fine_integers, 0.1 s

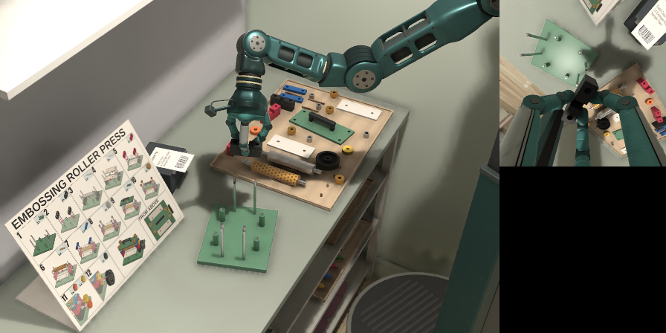R 341 481 240, 0 0 -100, 68 -73 0, 24, tips 0 -24 152, 16 9 150, -16 9 150. Base. Camera -704 1307 1303, 59 -48 -65, -62 -79 1
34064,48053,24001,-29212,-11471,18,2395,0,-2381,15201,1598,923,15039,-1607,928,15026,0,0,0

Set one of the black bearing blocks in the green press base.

34066,48071,21987,-29201,-11465,15,945,0,-1525,14906,1199,523,14838,-1126,539,14784,22,0,3
